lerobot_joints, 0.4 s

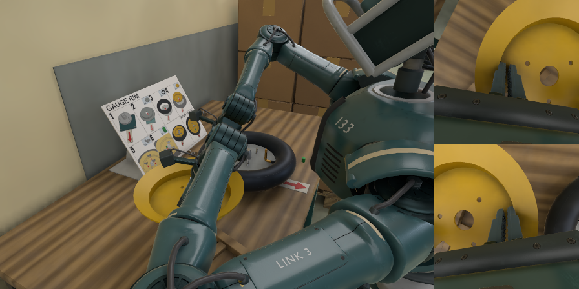R joints 116 16 -110 115 -102 67 -88, 438 2 163, 47 8 -88, 18 -98 0, 6. L joints 90 49 -83 134 -114 96 -90, 412 170 164, 46 8 -88, 14 -99 -1, 6. Torso joints 345. Base. Camera 178 569 584, 31 -82 -48, -94 -34 -2
{"right_j1.pos": 116.2, "right_j2.pos": 16.2, "right_j3.pos": -110.4, "right_j4.pos": 115.0, "right_j5.pos": -101.7, "right_j6.pos": 67.3, "right_j7.pos": -88.1, "right_grip.pos": 5, "left_j1.pos": 89.6, "left_j2.pos": 49.0, "left_j3.pos": -83.3, "left_j4.pos": 133.6, "left_j5.pos": -113.9, "left_j6.pos": 96.1, "left_j7.pos": -90.4, "left_grip.pos": 5, "t1.pos": 345.4, "forward.pos": 0.0, "left.pos": 0.0, "turn_left.pos": 0.0}

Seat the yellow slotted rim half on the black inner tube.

{"right_j1.pos": 116.8, "right_j2.pos": 16.6, "right_j3.pos": -111.3, "right_j4.pos": 115.1, "right_j5.pos": -101.5, "right_j6.pos": 69.3, "right_j7.pos": -88.2, "right_grip.pos": 13, "left_j1.pos": 90.0, "left_j2.pos": 49.5, "left_j3.pos": -83.8, "left_j4.pos": 133.7, "left_j5.pos": -113.8, "left_j6.pos": 98.4, "left_j7.pos": -90.4, "left_grip.pos": 13, "t1.pos": 345.6, "forward.pos": -4.5, "left.pos": -7.5, "turn_left.pos": 0.8}
